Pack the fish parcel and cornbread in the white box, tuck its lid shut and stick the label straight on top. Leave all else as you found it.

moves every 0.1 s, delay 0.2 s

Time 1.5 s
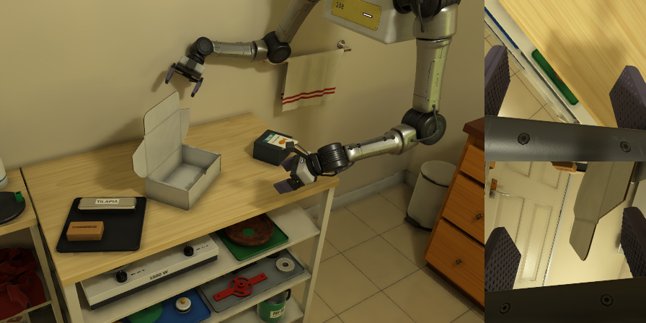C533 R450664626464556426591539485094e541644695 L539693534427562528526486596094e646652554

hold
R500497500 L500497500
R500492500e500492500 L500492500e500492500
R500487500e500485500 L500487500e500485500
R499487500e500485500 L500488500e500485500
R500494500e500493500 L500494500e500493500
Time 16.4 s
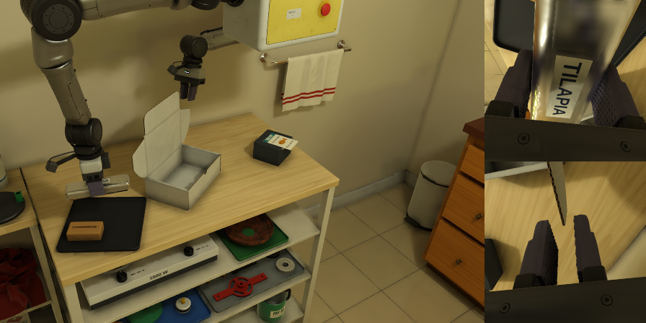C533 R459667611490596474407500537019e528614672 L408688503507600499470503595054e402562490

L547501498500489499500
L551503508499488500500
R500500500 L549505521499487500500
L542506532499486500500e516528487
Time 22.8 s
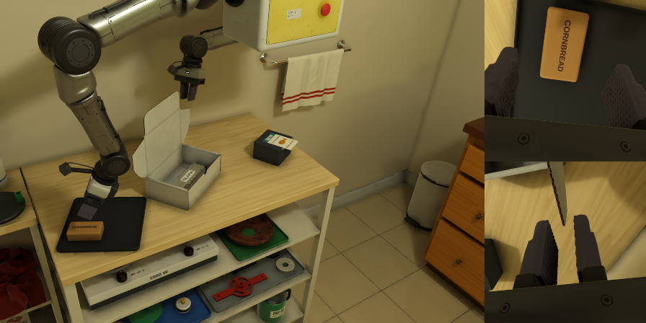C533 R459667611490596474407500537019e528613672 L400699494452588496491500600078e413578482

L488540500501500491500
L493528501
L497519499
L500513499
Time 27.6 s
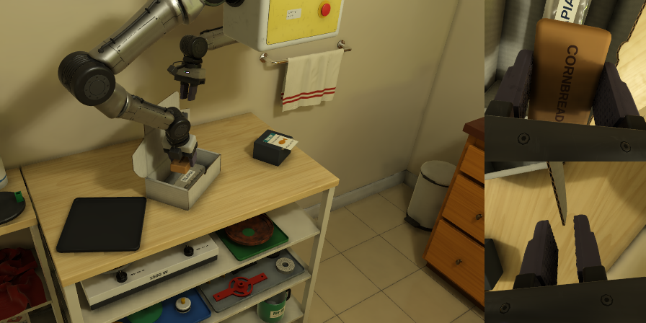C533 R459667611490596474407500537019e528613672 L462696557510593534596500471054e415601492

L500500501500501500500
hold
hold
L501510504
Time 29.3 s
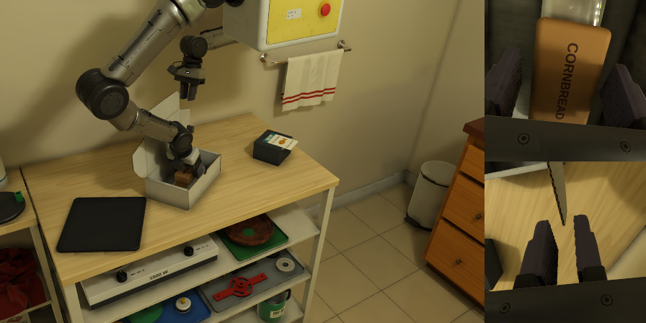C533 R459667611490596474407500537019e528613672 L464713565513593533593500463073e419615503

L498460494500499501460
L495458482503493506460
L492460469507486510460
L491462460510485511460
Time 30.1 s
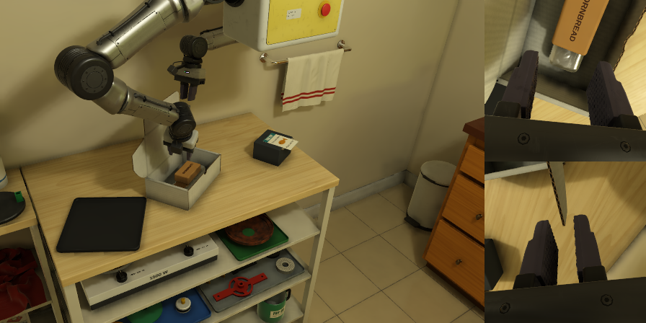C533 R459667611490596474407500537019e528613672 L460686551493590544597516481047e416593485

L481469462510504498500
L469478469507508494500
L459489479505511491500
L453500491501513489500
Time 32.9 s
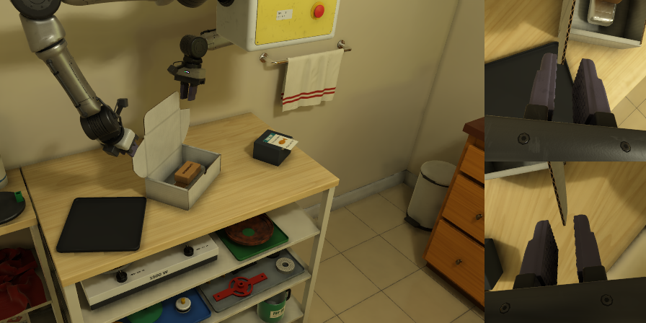C533 R459667611490596474407500537019e530613669 L426670527522579557593500463018e391556499

R501500496500497500500 L512500492500496500500 B500508482
R502500497500496500500 L512500493500496500500 B500509481
R502500497500496500500 L514500492500496500500 B499510480
R501500496500496500500 L513500491500496500500 B499510479
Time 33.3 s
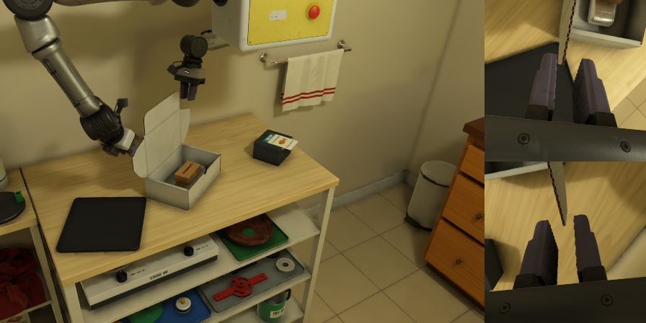C533 R459667611490596474407500537019e532613667 L426670528522579557593500463018e386558502

R502500495500496500500 L515500491500496500500 B500510479
R502500497500496500500 L514500493500496500500 B499510479
R502500496500495500500 L515500491500496500500 B498511478
R502500496500495500500 L515500490500495500500 B499511477
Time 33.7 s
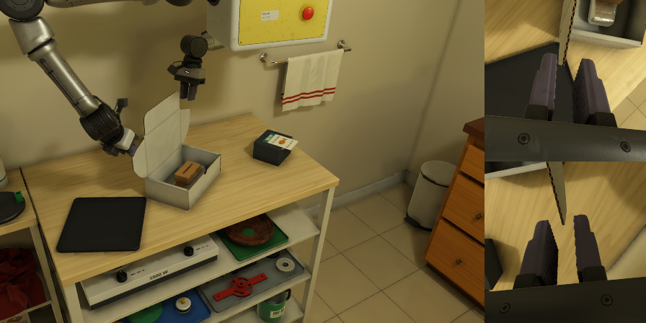C533 R459667611489596474407500538019e534612664 L426670528522579557593500463018e379561507

R501500497500496500500 L515500492500495500500 B499511476
R502500497500495500500 L516500493500496500500 B498511476
R502500496500495500500 L516500491500495500500 B497512476
R501500497500495500500 L515500492500495500500 B497512476
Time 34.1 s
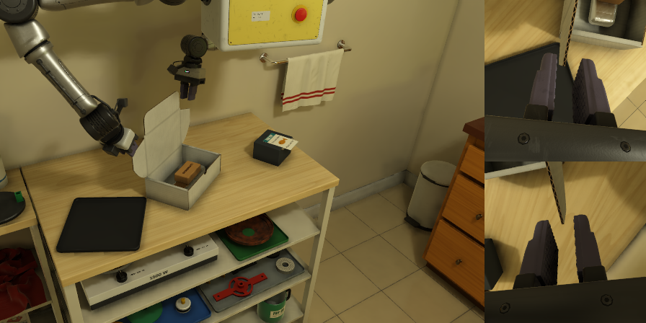C533 R459667611490596474407500538019e536612660 L426670528522579557593500463018e373565511

R502500496500495500500 L516500491500495499500 B498512475
R501500498500495500500 L516500492500495500500 B498512475
R501500498500495500500 L515500493500495500500 B497512475
R501500497500495500500 L516500492500495500500 B496511476
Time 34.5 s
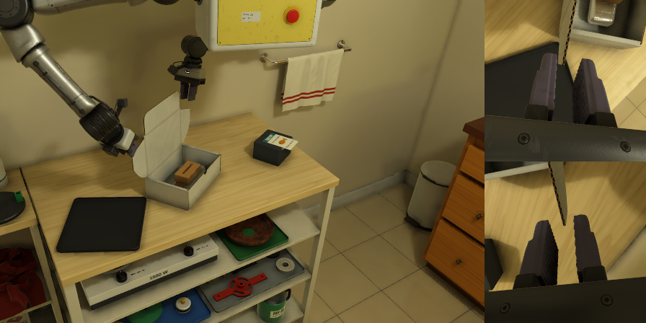C533 R459667611489596474407500537019e538612655 L426670528523579557593500463018e368569515

R501500498500495500500 L516500492500495500500 B496511476
R502500498500495500500 L515500493500496500500 B496512475
R500500499500496500500 L514500494500495500500 B496512475
R500500498500496500500 L515500493500495500500 B496511475
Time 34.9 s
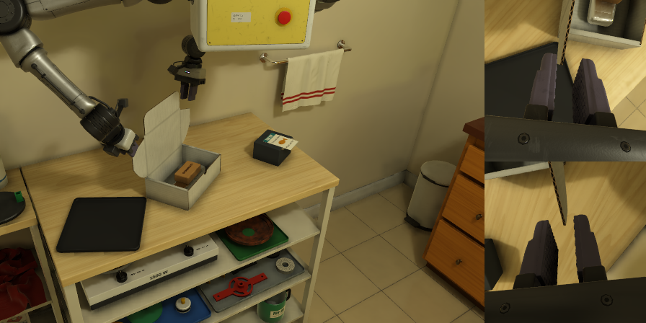C533 R459667611490596474407500537019e540611651 L426670527522579557593500463018e363574519

R501500499500495500500 L515500493500495500500 B496511476
R501500499500495500500 L514500493500496500500 B496511476
R499500499500495500500 L513500494500496500500 B495510477
R500500499500495500500 L514500494500495500500 B495510477
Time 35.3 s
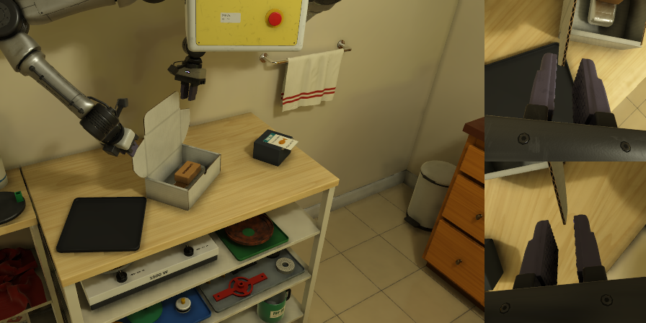C533 R459667611489596474407500538019e541610645 L426670528522579557593500463018e359579522

R500500499500496500500 L513500494500495500500 B496510478
R499500501500496500500 L511500496500496500500 B495509478
R500500499500496500500 L512500495500496500500 B495509478
R500500499500496500500 L513500494500496500500 B496509479
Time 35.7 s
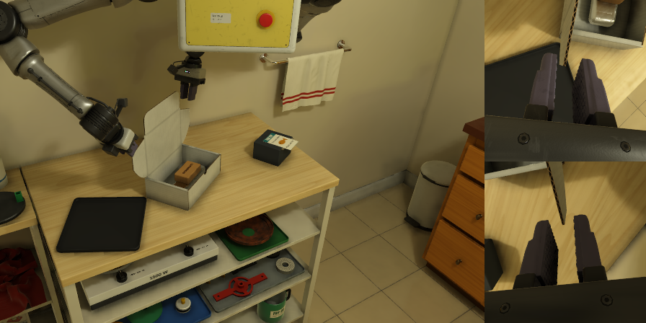C533 R459667611489596474407500538019e543610640 L426670528522579557593501463018e356583524

R498499501500496500500 L510500496500496500500 B495508480
R500500499500496500500 L511500495500496499500 B495508481
R500501499500496500500 L510500495500497500500 B496508482
R498500501500497500500 L508500498500497500500 B496507483
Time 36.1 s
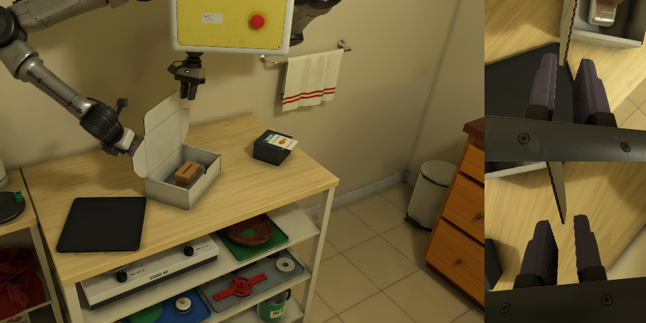C533 R459667611489596474407500538019e544609635 L426670528523579557593500463018e354586526

R500500500500497499500 L509500496500497500500 B495506483
R500500500500497500500 L509500497500497500500 B496506484
R499500500500497500500 L508500497500497500500 B497506485
R499500501500497500500 L506500499500497500500 B496505487
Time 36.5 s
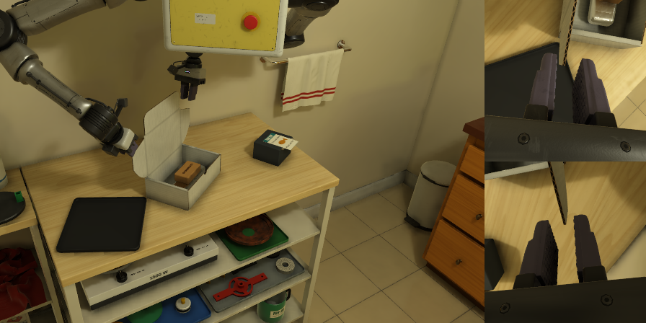C533 R459667611490596474407500538019e544609631 L426670528523579557593500462018e352589528

R500500500500498500500 L507500496500497500500 B496504488
R500500500500498500500 L506500497500498500500 B497504488
R499500501500498500500 L505500499500498500500 B497504489
R499500500500498500500 L504500499500498500500 B497504491
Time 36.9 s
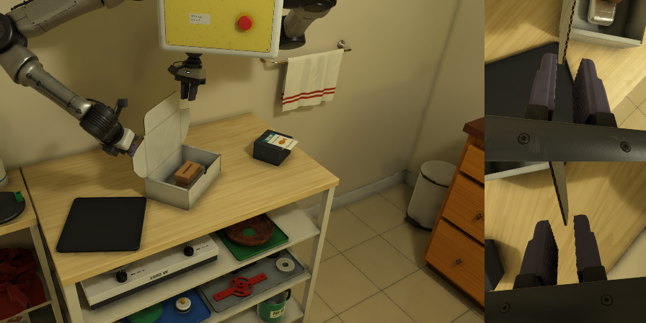C533 R459667611489596474408500538019e544608627 L426670527523579557593500463018e351591529

L504500497 B498503492
R499500501500499500500 L503500499500499500500 B498502493
R500500501500499500500 L504500499 B499502494
R500500500500499500500 L502500499500499500500 B499502496
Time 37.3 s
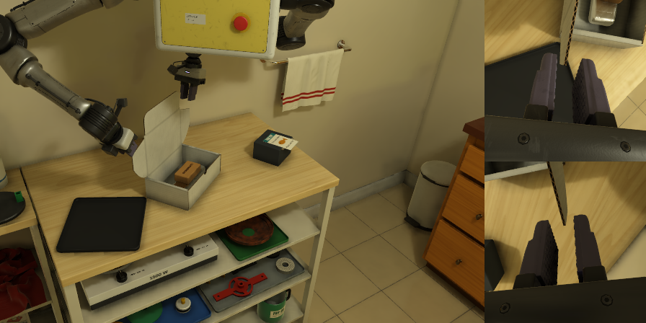C533 R459667611489596474408500538019e544608625 L426670528523579557593500462018e351593530

L501500500 B499501497
hold
hold
hold
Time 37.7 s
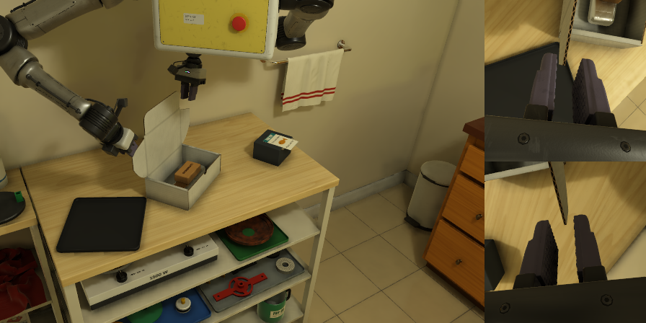C533 R459667611489596474408500538019e544608624 L426670528523579557593500462018e350593531

hold
R499506498500500500505 L500505502500500500505
R499513495 L501511505
R498520492 L503516509
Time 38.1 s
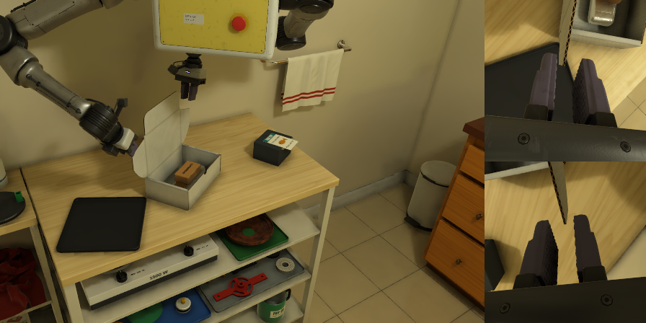C533 R459667611489596474408500538019e545608624 L426670528523579557593500462018e350593531

R497524492 L504519512
R497526492 L505520513
R497525492500501500500 L506519513499499499500
R498517495499511497500 L504513509497491494500
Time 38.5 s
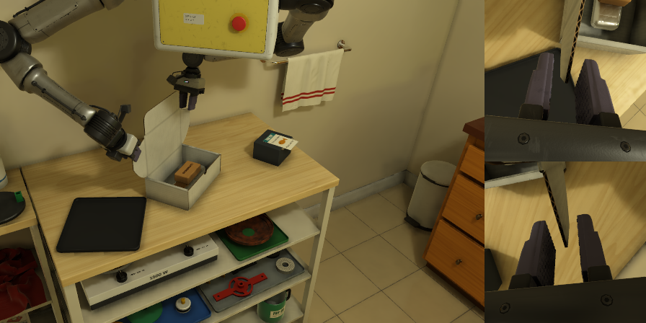C533 R458677608489596474408500538024e543612621 L427678532523579557593500462023e352597531

R500509498498521495500 L503507505496482489500
R502504498498527495500 L503503501496477488500
R505502497498529495500 L504501499497475489500
R505500496498530496500 L505500499498474491500
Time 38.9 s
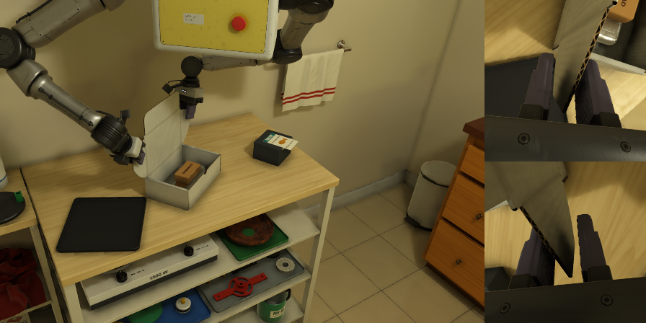C533 R458683606489596475418505557024e542617617 L429683535521579558597489479023e354601530

R506500496498530497500 L506500499498473493500
R507500495498529498500 L508500499499473494500
R507501494499529498500 L508500500500473495500
R506500493499530499500 L507500500500472496500
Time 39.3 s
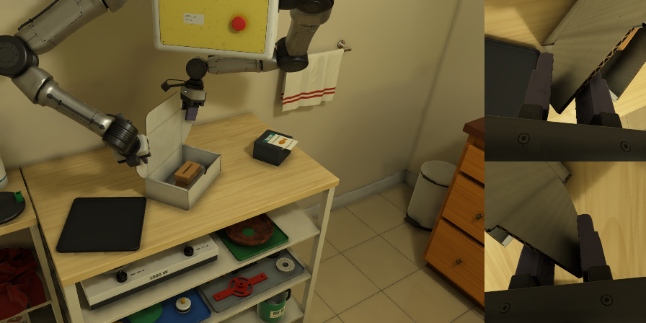C533 R460683604483596478451511587024e547622612 L431683535508579561595476519024e359603523

R505500492499530499500e515513484 L507500501500472496500e521510480
R505501491499530499500e514513482 L509500502500472498500e524511480
R505501490499530500500e513515478 L509500502500471499500e528511478
R505501488499531500500e511517475 L509500503500471500500
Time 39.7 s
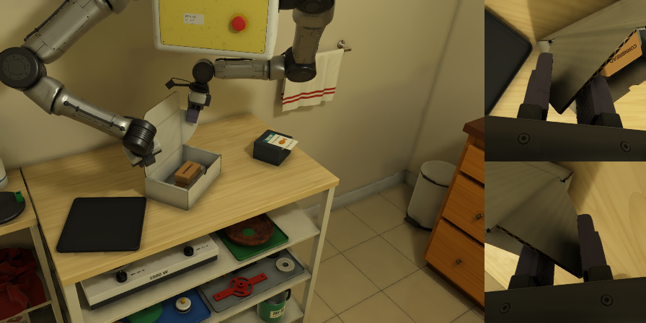C533 R463683601477596486493513599025e554627606 L435683535487579560578470556024e368607514

R503501488500530500500 L508500504500472500500
R501500486499528501500 L508500506500472500500
R499500483497523501500 L508500508501474499500
R497499480494513502500 L509500513505483498500
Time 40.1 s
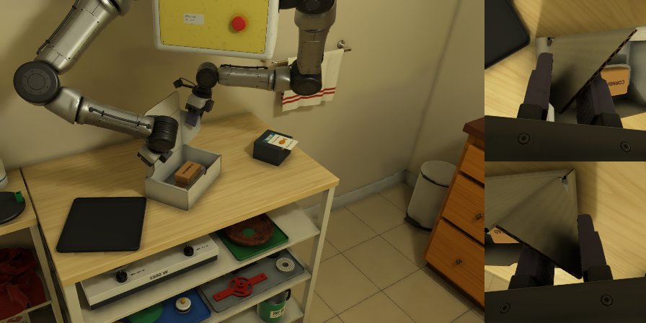C533 R465683597473596497537513592024e558634596 L438683537463579549548470583024e380612505

R495498478491503504500 L508500518509493497500
R495498478490498505500 L509501521510500497500
R496498480492496504528 L508501518509503497528
R499499494499491502500 L503501506502508501500
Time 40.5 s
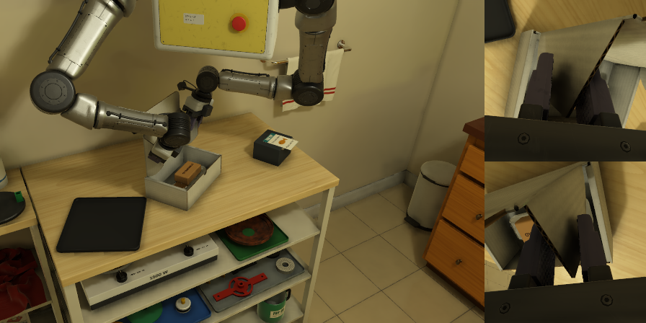C533 R464683589469595494551522583024e560639587 L441683542455577546528464589024e390615501

R502501509506486500500 L497500492493512507500
R505502520512483498500 L494499484487515510500
R507501524514483497500 L493498479485516511500
R508494523512485498500 L496492476487513509500
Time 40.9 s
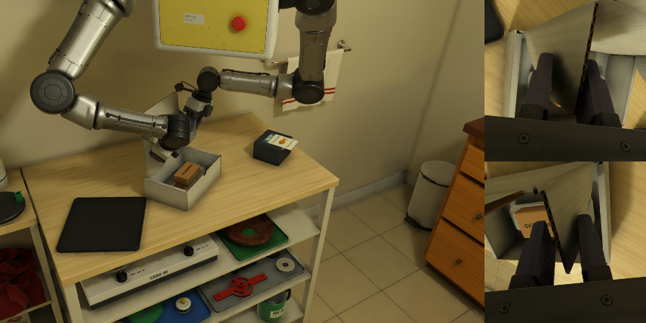C533 R464683588468594489536523590026e560638589 L443683544459575551541466584028e389617503

R509487519509488498500 L502484476490510507520
R510480512505494499500 L508476476495508504500e499490491
R509474507502497500460e510488514 L508472477500509502500
R508474506500494501460 L500479485504517502500
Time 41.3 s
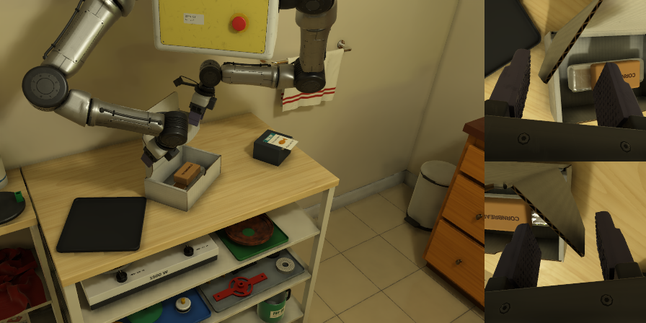C533 R467679597472596499518506598052e561633598 L442678533458579545560487579061e386613501

R505478509499489503460 L490488494506526502500
R502483511499484504500 L485493499508530502500
R500487512499480505460 L486493498508531502500
R500491512498479506463 L487494497507531502500
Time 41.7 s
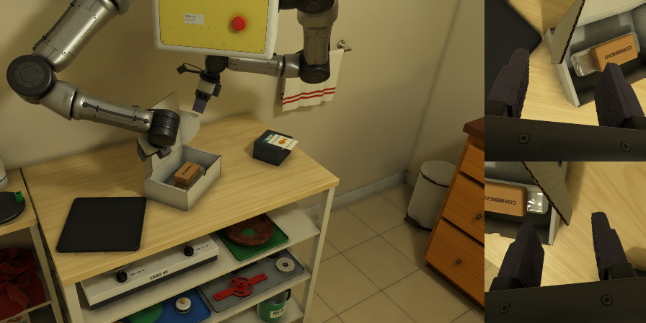C533 R470670599471595496508506599046e565627604 L442671528469576557577485562061e380608502

R499494513498479506500 L486496498507531503500
R499501511499479506500 L486500499507532503500
R498508509499479505500 L487504501507531502500
R498513505499478505500 L490508503507531502500
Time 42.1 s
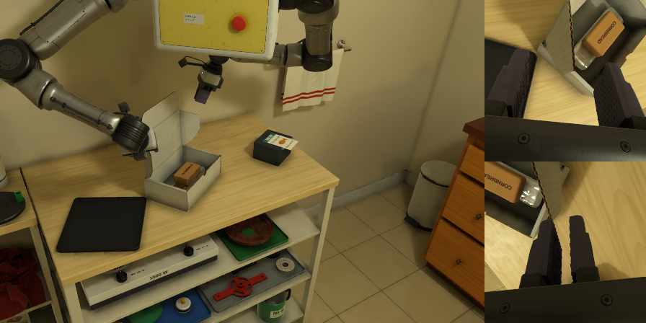C533 R470665605465592483473508596008e568620611 L435668527502566575598484512061e365603513

R497515503499478506500 L493512505507531502500
R498516501499478506500 L496515505507531502500
R498516501499479506500 L497516506507531502500e488501531
R499516500499479505500 L498516506507531503500e490501531
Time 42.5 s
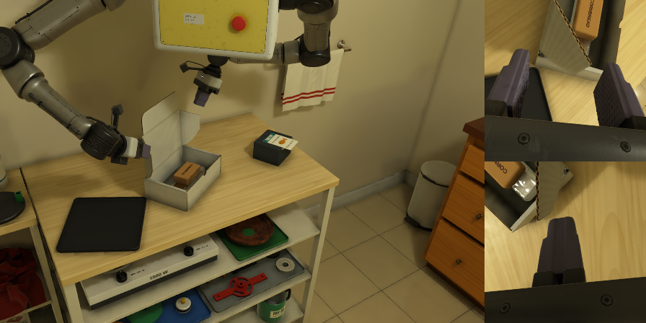C533 R469670607465589471447506584000e566617614 L431671528531560574595488470061e356600526

R499516500499479505500 L498515505507530503500
R498513500499482505500 L498513503505525502500
R499510500499488503500 L498510502503518501500
R500505499500494501500 L500505502502509500500
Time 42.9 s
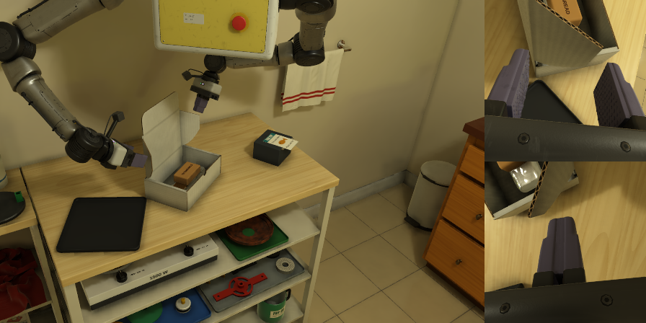C533 R468678607470586458420502560000e561617615 L430679530563554556568498426061e351600538

R500501500500498501500
L501500499500500500500
hold
R500500499 L500499501
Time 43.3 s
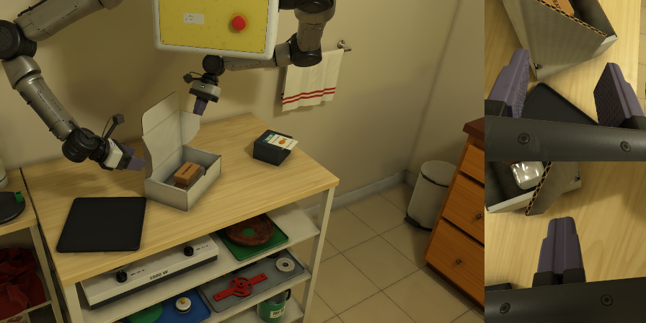C533 R468680607471585455416500554000e558618615 L430681531569553549558500419061e350599542

R499500495 L503499506
R497500490 L506500512500501500500
R496500486500501499500 L508500517
R494500483 L509500519
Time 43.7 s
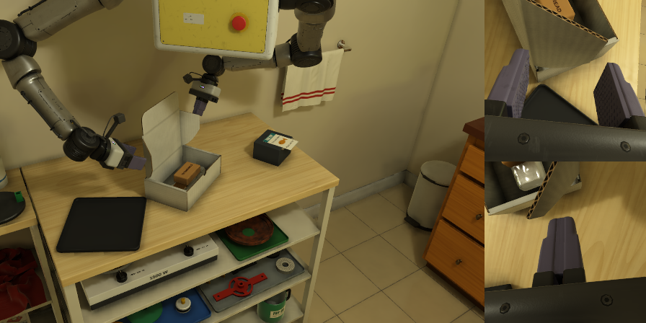C533 R468680606471585455416500554000e559618615 L431680533569553549558500419061e350599542

R494500482 L510500518
R494500483500500501500 L510500516
R494500484 L510500516
R495501484501500501500 L510501515501500501500
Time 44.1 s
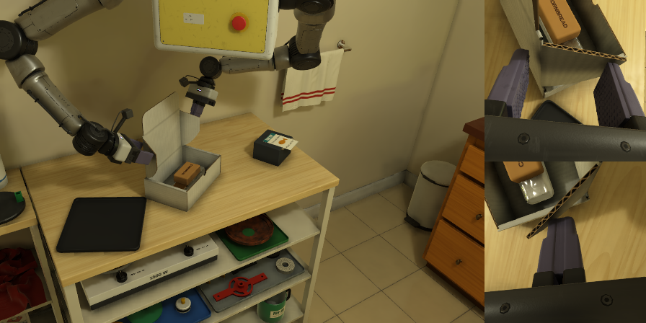C533 R466680600472585455416501554000e557620613 L434680539569553549558500418061e350600545

R502504486502500504500 L513503508502500505500
R511508489503500508500 L517506499503500509500
R517511491504500509500 L518509494505500511500
R516512492504500510500 L516511493505500512500
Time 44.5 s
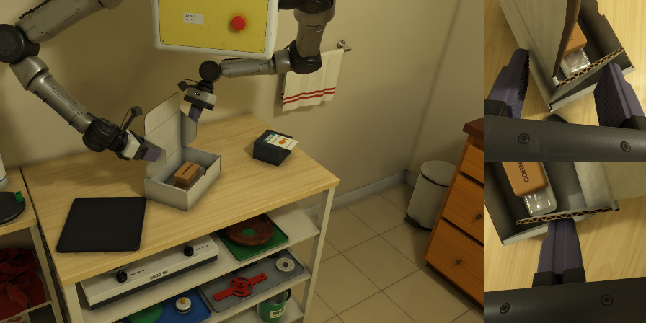C533 R465681593468584457416495554000e558622611 L440681545567556550557505418061e351602545

R514513493504500510500 L515512493505500512500
R514515493504500510500 L515513494505500512500
R514517494504500510500 L513514495505500512500
R512517495504500510500e518504487 L512515495504501512500
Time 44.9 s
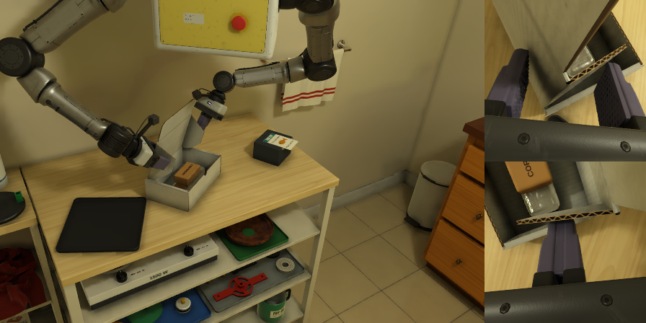C533 R472686590455581462418480553000e569625605 L446686542556562555555521419062e357607536

R510516497504500509500 L510514494501505510500
R509515500504501508500 L508512494497510507500
R508514503503501507500 L505510494492513503500
R509511508502500506500 L504508494489513499500
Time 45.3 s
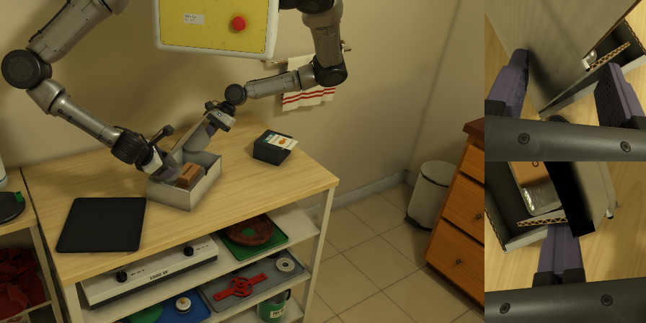C533 R477694588444576467422465552000e577627599 L451692540549568555547533418062e363613529

R510502516501500504500 L504507496490509495500
R511490522501500502500 L506507497490503491500
R510470522 L506508498490500489500
R509454517500499499540 L505509498490499489460
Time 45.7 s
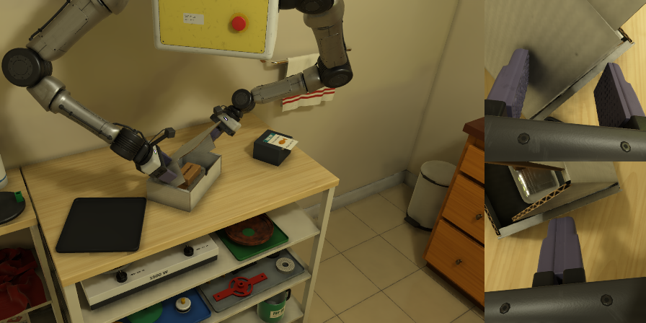C533 R481696593438572470425458551000e581626597 L453695538558572538534520408061e362613534

R508450503498498492540 L502508499489499488460
R505453488496497484540 L500503501488499487460
R503456478495496479540 L495487501490500490460
R504457474495496476540 L490471504494499495460
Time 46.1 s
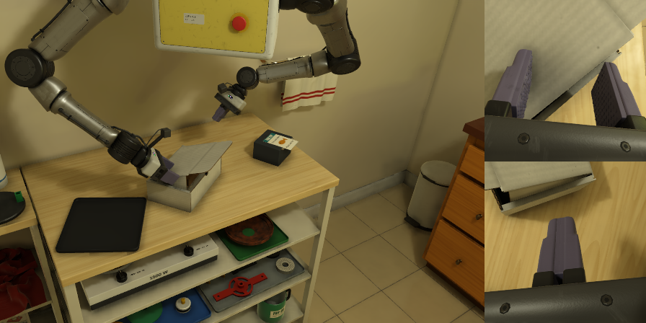C533 R485677597444576467421464550002e587618604 L455697538570566528537500407052e362614538

R505460469495495476540 L482470516496494500462
R507463465495495475540 L475478529496489504500
R508472459495495475540 L468488539495485508500
R509482453495495475540 L464497544495483511500
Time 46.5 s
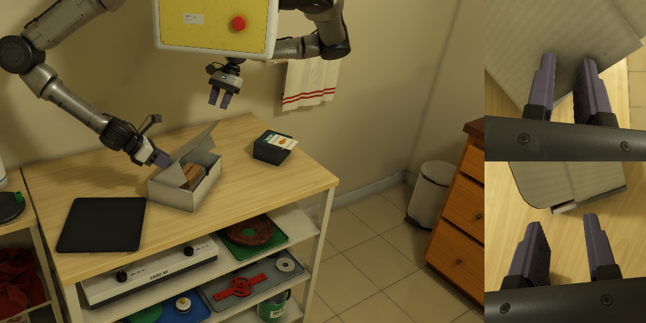C533 R487659585475588459411496546038e580610615 L449687542572565526542490410015e355607543

R511493449494495475540 L466510544495482512500
R512502449494495475534 L473524541495481512500
R513509449495495475500 L485539531495481511500e513523505
R512512452495496477500 L496549519496482511500
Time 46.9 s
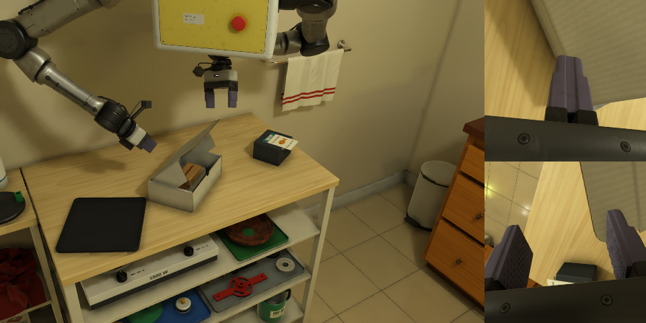C533 R491653565511587452414532539074e563610621 L434688561552577537565492425000e349599550

R510510461496497481500 L502544511496485510500
R507507472497497486500 L503532505497490507500
R502503486 L500516504499495504500
L500505501499498501500
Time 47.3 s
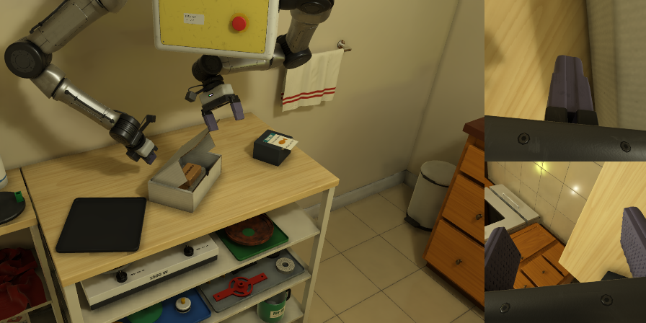C533 R496657547540576448426560532094e548619615 L433706569530586542582499443000e356611550

R500500501500500500500
L500500500
R500500500
hold
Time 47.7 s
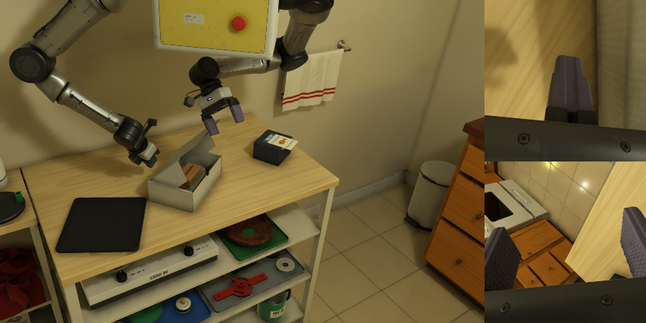C533 R496658545543574448428563530094e545621613 L433709569527587542584500446000e359615549

R503500501500498500500 L503500496500498500500
R507501504500495500500 L508501490500494500500
R505501505500494500500 L513503488500494500500
R497501505500496500500 L516505492500496500500
R490502504 L514505496
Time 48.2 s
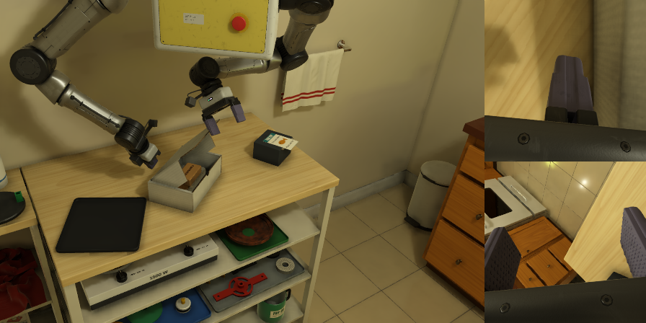C533 R498658545545574450427563528094e545620614 L434709567526587543586500449000e361616547

R489504503 L509503497
R493508501 L504501498
R499513499
R506517497
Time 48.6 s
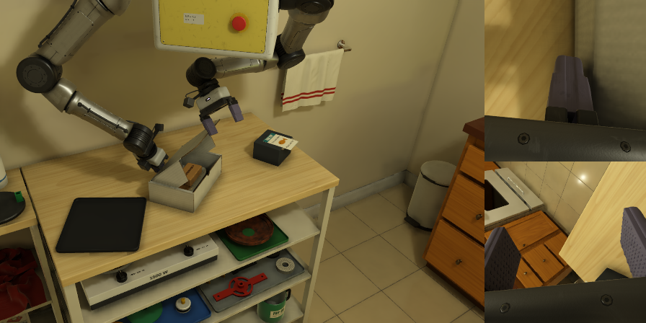C533 R495659547546574451426563525094e542620614 L440711565524587543588500452000e365620544

R508521496
R509523496500500502500
R510524496501500503500
R509525497502500506500
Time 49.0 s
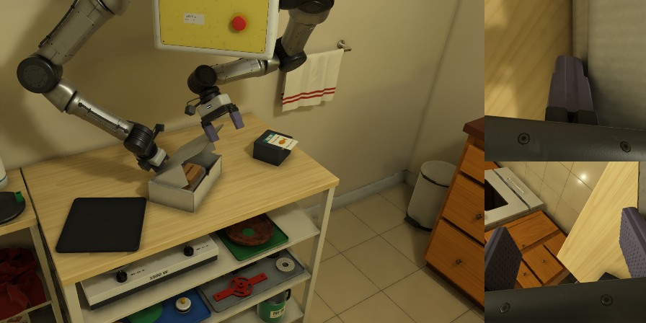C533 R497666546547574452427563525092e544622612 L440711564524587543587500451000e365620544

R506526498503500509500
R504526499504500511500
R502527499504500512500
R500527500504500513500
